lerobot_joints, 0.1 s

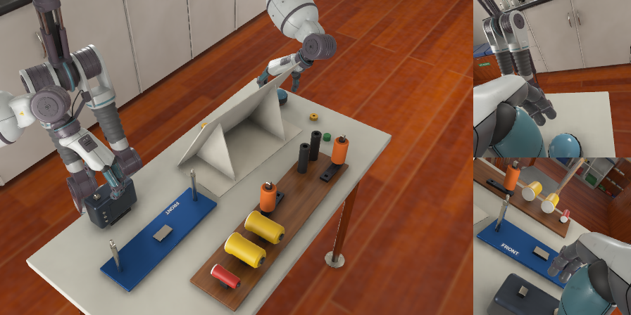R joints 37 51 -53 131 27 -78 52, 490 -141 149, -7 -2 -100, 97 22 -7, 82, tips 22 6 153, 34 109 155, 9 109 154. L joints 37 69 -47 83 96 -102 -125, 406 590 78, -14 15 -98, 72 69 0, 80, tips 22 -8 153, 34 -108 155, 9 -108 154. Torso joints 558. Base. Camera 1388 -404 1080, -56 45 -70, 63 78 0
{"right_j1.pos": 36.9, "right_j2.pos": 51.2, "right_j3.pos": -53.4, "right_j4.pos": 130.7, "right_j5.pos": 26.7, "right_j6.pos": -78.0, "right_j7.pos": 51.8, "right_grip.pos": 69, "right_thumb_x.pos": 21.5, "right_thumb_y.pos": 6.3, "right_thumb_z.pos": 153.5, "right_index_x.pos": 33.6, "right_index_y.pos": 109.0, "right_index_z.pos": 154.9, "right_middle_x.pos": 8.9, "right_middle_y.pos": 109.3, "right_middle_z.pos": 154.4, "left_j1.pos": 36.6, "left_j2.pos": 69.4, "left_j3.pos": -47.2, "left_j4.pos": 82.9, "left_j5.pos": 95.8, "left_j6.pos": -101.8, "left_j7.pos": -125.1, "left_grip.pos": 67, "left_thumb_x.pos": 21.6, "left_thumb_y.pos": -7.9, "left_thumb_z.pos": 153.3, "left_index_x.pos": 33.5, "left_index_y.pos": -108.0, "left_index_z.pos": 154.7, "left_middle_x.pos": 8.8, "left_middle_y.pos": -108.4, "left_middle_z.pos": 154.4, "t1.pos": 557.6, "forward.pos": 0.0, "left.pos": 0.0, "turn_left.pos": 0.0}

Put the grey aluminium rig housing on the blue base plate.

{"right_j1.pos": 35.6, "right_j2.pos": 51.1, "right_j3.pos": -55.1, "right_j4.pos": 128.7, "right_j5.pos": 24.4, "right_j6.pos": -75.1, "right_j7.pos": 52.4, "right_grip.pos": 69, "right_thumb_x.pos": 21.5, "right_thumb_y.pos": 6.6, "right_thumb_z.pos": 153.5, "right_index_x.pos": 33.6, "right_index_y.pos": 108.4, "right_index_z.pos": 154.8, "right_middle_x.pos": 8.7, "right_middle_y.pos": 108.9, "right_middle_z.pos": 154.4, "left_j1.pos": 35.6, "left_j2.pos": 67.9, "left_j3.pos": -47.9, "left_j4.pos": 80.1, "left_j5.pos": 94.3, "left_j6.pos": -100.2, "left_j7.pos": -127.2, "left_grip.pos": 67, "left_thumb_x.pos": 21.7, "left_thumb_y.pos": -7.8, "left_thumb_z.pos": 153.3, "left_index_x.pos": 33.5, "left_index_y.pos": -107.3, "left_index_z.pos": 154.9, "left_middle_x.pos": 8.8, "left_middle_y.pos": -108.8, "left_middle_z.pos": 154.4, "t1.pos": 558.2, "forward.pos": 0.0, "left.pos": 0.1, "turn_left.pos": 0.0}
